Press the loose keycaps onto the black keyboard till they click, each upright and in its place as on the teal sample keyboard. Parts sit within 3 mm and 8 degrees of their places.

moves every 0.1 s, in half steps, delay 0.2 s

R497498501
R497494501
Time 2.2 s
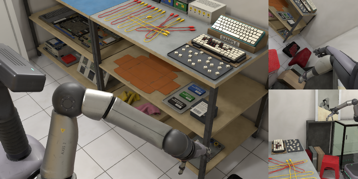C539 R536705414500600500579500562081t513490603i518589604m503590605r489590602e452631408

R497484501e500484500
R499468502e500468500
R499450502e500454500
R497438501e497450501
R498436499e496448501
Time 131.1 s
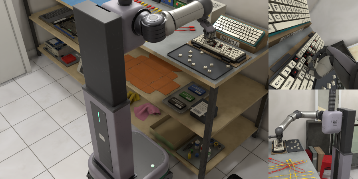C539 R595733649500600500562500421006t514526590i515550591m505538553r492536547e570660599

R498514499500504500500
R498518499
R499514502
R499508502
R498504499t500504498i501495498
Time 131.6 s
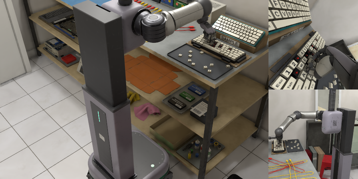C539 R595735649500600500560500420006t514526590i515550591m505538553r492536547e570662600

Rt500502499i500498499
Rt500499500i500501500
R498500499t500498500i500502500
Rt500497500i500503500
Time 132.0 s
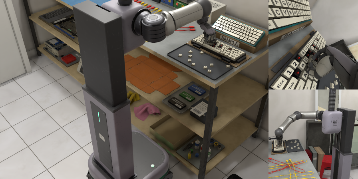C539 R595736649500600500560500420006t514526590i515550591m505538553r492536547e570662600

hold
Rt500500501i499502500m500499503r500499503
Rt500501500
hold
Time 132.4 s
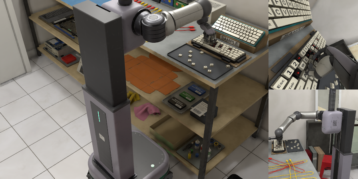C539 R595737649500600500560500420010t514523590i515553591m505538553r492536547e570662600

Ri500501500
hold
Ri500501500
Rt500499500i500502500
R496498499500506500500i500501500
R496498499500512500500t500504500i500497500m500500507r500499505
R496498501500512500500t500502500i500498500m500500506
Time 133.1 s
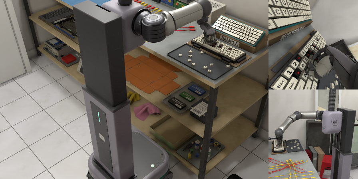C539 R595737649500600500560500420010t514523590i515555591m505537556r492535550e570662600

Rt500504499i500496499m500500503r500500502
Rt501503499i501497499m500500497r500500498
Rm500500497
Rt500498501i500500501m500500503r500500502
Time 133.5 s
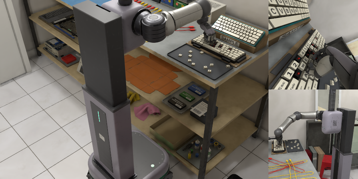C539 R595737649500600500555500417006t514526590i515552591m505536560r492534554e569663601

R498498499t499500500i500498500m500500503r500500502
Rt499500501i499501501m500500504r500500503
Rt500499500i499500500
Ri500501500
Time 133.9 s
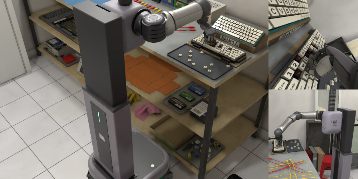C539 R595737649500600500555500417004t514527590i515551591m505536561r492534554e569663601

Rt501497500i500502500
Ri499503500
Rt500498501
Ri500502500
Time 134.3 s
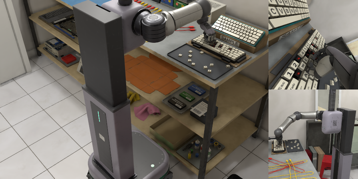C539 R595737649500600500555500417006t515526590i515552591m505536563r492534555e569663601

Ri500501500
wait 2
R496492501
R495486502t500504499i500496500
R496486501t500505499i500495500
R497490501t500505500
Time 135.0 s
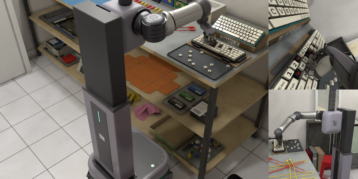C539 R595736649500600500555500417009t515524591i515554591m505536563r492534555e569663601

R498496499i501496500
hold
Ri500498500
Rt500498500
Rt500500499i500498499m500500498r500500499
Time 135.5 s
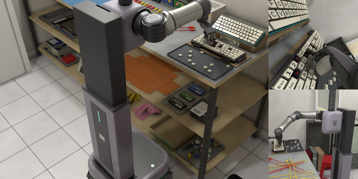C539 R595735649500600500555500417000t515529591i516548592m505536563r492534555e569662601

Rt500502500i500499500m500501500r500500501
Rt500502499i500499499m500500499r500500499
Ri500499500m500500499r500500499
Rm500500501r500500499
Rt500501500m500500499
R498500499r500500499
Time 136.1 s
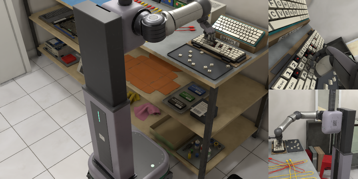C539 R595735649500600500555500417000t515531590i516546591m505536561r492534554e569662601

Rt500501501i500501501m500500501r500500501
R497502501
Ri500501500
R497502501
R498502499
R498508499
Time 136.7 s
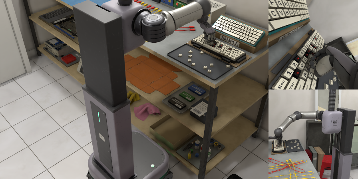C539 R595735649500600500555500417000t515532591i516547592m506536562r492534555e569662601

R498512499
R498518499
R496524501
R496530501t500499501
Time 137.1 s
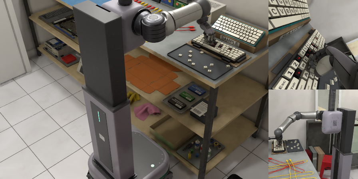C539 R595737649500600500555500417000t515532590i516547591m506536563r492534555e569663601

R497534501t500497502i499503503
R497532501t500498501i499501502m500500499r500500499
Rm500500498r500500498
hold
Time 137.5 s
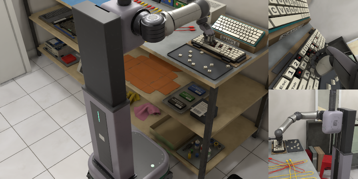C539 R594737649501600501555500416000t515534588i516546588m506536563r492534555e568664602

R497530501499500504500t500499503m500500498
hold
R497526501r500501499
R497512501t500497503i499503504e503512497
R497496501t500493504i499507504m500500501r500500501
R497482501t500490504i498509504m500500502r500499503
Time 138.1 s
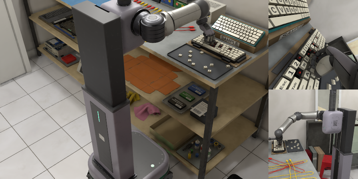C539 R594738649501600501555500416000t515533587i516546588m506536560r492534553e568664602

R495470496t500489504i498510503
R477466468500496500500t500492501i499508501
R457468436500492500500t500497500i500503500
R442478409500488500500e546456414
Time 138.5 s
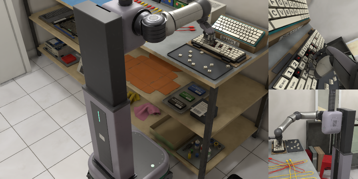C539 R594735649500600500555500417009t515524591i514555591m506536562r492533555e569663601

R435490402500486500500i500499500
R448500422500488500500t500501500
R463504448
R482506474497496501500
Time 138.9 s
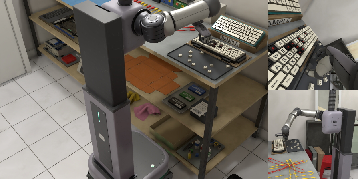C539 R585732634500600501561500421012t514522591i515557591m506536562r492533556e576655588

hold
hold
R497500501
hold
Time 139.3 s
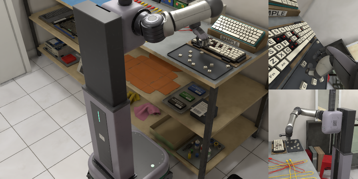C539 R582732629500600500563500423011t515523591i514556591m506536562r492533556e578653583

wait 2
R497520501
R497542501
R497552501e498530510
R500544500e501528504
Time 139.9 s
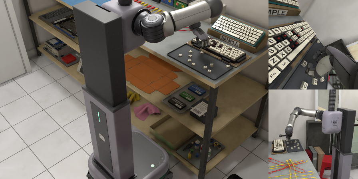C539 R582734630500600500563500423011t515523591i514556591m506536562r492533556e578654584

R498528499
R498514499t500503500i500496501
Rt500504500
R497502501i501495500
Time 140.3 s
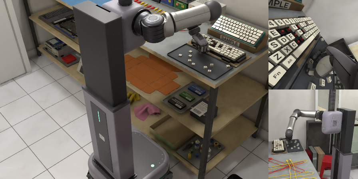C539 R582742630500600500563500423010t515523591i514556591m506536562r492533556e578659586

Rt500503500
hold
Rt500499499i500498499
Rt500501498i500495498m500500499r500501498
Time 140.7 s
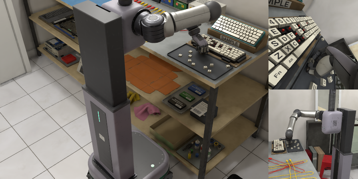C539 R582742630500600500563500423005t515527591i515552592m506536562r492533556e577659586

Rt501504497i501493497m500500497r500500497
hold
Rt501507497i501494497m500500497r500500498
Rm500500497r500500498
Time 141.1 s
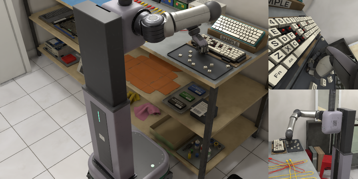C539 R582742630500600500563500423005t515525590i515550592m506536560r492534554e577659586

Rr500500498
Rm500500497r500500498
hold
R498498499m500500498r500500498
R498494499
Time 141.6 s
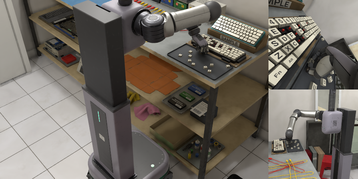C539 R582742630500600500563500423005t515526590i515550592m506536556r492534551e577659586

R498488499501500498500m500501498r500501498
R498476499
R502462501
R522448499
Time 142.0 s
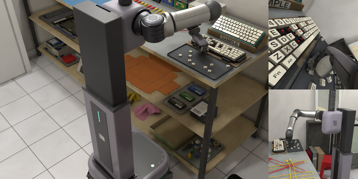C539 R582741630500600500563500423006t515526590i515550592m506537554r492534549e578659586

R547444498r500501499
R580458495500502500500e508486471
R605478493e508502477
R622494493500502500500e507514488
